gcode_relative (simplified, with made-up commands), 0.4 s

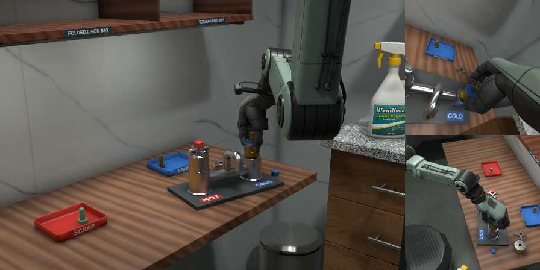R 393 -446 114, 0 1 -100, 68 -73 0, 47, tips 19 23 148, 31 89 150, 8 89 150, -13 48 80. Camera -122 720 517, 48 -83 -29, -87 -49 -1

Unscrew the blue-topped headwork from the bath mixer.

G91 G1 X0.3 Y-0.2 Z-0.5 A0.2 B-0.2 C-24.1 S46.9
